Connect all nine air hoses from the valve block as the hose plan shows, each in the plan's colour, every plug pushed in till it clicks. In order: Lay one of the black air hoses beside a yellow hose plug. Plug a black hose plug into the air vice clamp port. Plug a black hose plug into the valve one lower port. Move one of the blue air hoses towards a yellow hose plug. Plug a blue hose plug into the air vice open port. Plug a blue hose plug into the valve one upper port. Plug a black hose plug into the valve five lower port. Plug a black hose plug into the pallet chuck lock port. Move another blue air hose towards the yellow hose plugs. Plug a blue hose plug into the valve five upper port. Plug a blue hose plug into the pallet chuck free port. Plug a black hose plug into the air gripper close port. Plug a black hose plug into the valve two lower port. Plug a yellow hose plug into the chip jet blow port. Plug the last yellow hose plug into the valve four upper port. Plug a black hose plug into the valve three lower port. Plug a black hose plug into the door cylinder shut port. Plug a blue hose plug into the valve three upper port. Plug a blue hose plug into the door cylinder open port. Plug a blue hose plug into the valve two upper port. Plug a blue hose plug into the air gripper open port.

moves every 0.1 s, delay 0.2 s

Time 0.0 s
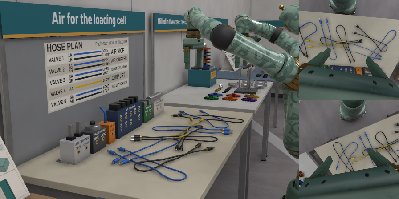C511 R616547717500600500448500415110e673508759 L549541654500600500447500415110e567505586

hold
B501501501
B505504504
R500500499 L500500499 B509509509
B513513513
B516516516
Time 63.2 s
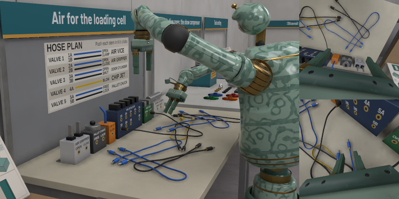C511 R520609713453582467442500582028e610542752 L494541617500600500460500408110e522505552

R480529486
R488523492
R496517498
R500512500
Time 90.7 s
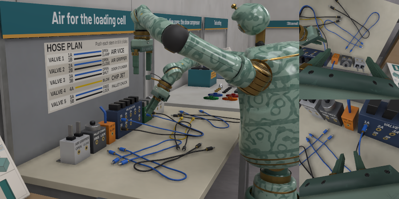C511 R499594660449584481465500594028e575533725 L494541617500600500460500408110e522505552

R520500490499469500500
R520500491499470501500
R520500491499469501500
R521501492499469500500
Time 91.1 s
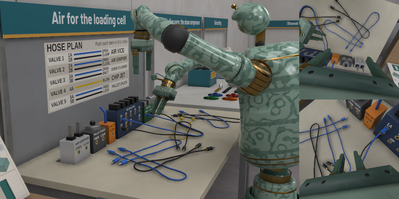C511 R509594656463583459425500566028e579536730 L494541617500600500460500408110e522505552

R522502492498469500500
R523503491498469500500
R524506492499470500500
R527512491499473500500
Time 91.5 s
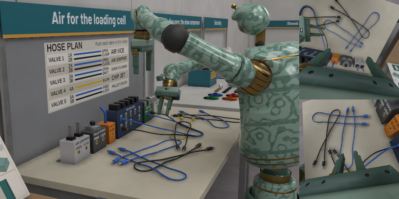C511 R516595653482583447405500532028e579540731 L494541617500600500460500408110e522505552

R528520490499478500500
R524522491499485500500
R518519494500492500500
R509510497
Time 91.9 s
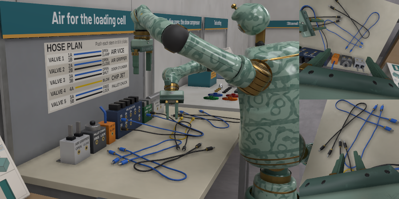C511 R527601650502582443400500496028e579545730 L494541617500600500460500408110e522505552

R504503499
hold
hold
R499506494500500500497
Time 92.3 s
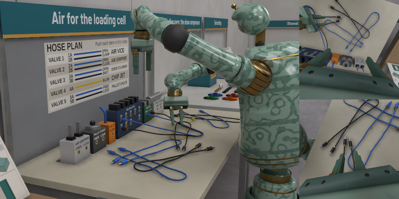C511 R531605648505582443400500492028e579546730 L494541617500600500460500408110e522505552

R499514486
R499524477500501500500
R498530471500501500496
R497531471
